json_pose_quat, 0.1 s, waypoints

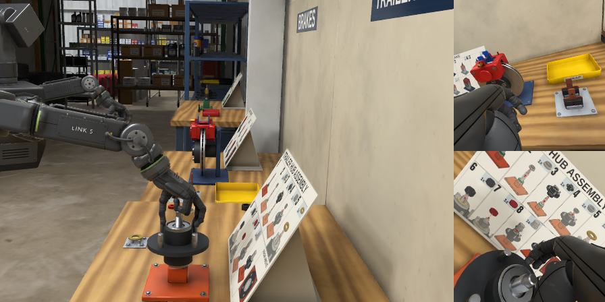R 289 -637 993, -2 3 -100, 86 -52 -4, 58, tips 12 4 105, 20 73 105, 5 77 105, -9 34 51, -18 33 46. L 521 359 1042, -2 -34 -94, -100 8 -1, 37, tips 12 -5 95, 13 -73 96, 5 -36 62, -9 -34 55, -18 -33 49. Base. Camera -178 -1560 1368, 52 83 -21, 85 -53 2
{"right": {"position": [0.289, -0.637, 0.993], "rotation": [0.019, -0.871, -0.491, 0.002], "gripper": 0.058, "thumb": [0.012, 0.004, 0.105], "index": [0.020, 0.073, 0.105], "middle": [0.005, 0.077, 0.105], "ring": [-0.009, 0.034, 0.051], "little": [-0.018, 0.033, 0.046]}, "left": {"position": [0.521, 0.359, 1.042], "rotation": [0.127, 0.666, -0.725, 0.121], "gripper": 0.037, "thumb": [0.012, -0.005, 0.095], "index": [0.013, -0.073, 0.096], "middle": [0.005, -0.036, 0.062], "ring": [-0.009, -0.034, 0.055], "little": [-0.018, -0.033, 0.049]}, "base": [0.000, 0.000, 0.000]}

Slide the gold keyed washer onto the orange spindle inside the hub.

{"right": {"position": [0.290, -0.637, 1.030], "gripper": 0.057, "thumb": [0.012, 0.005, 0.105], "middle": [0.005, 0.074, 0.105], "ring": [-0.008, 0.034, 0.055], "little": [-0.018, 0.033, 0.048]}, "left": {"thumb": [0.013, -0.006, 0.095], "little": [-0.018, -0.033, 0.050]}, "base": [0.000, 0.000, 0.001]}
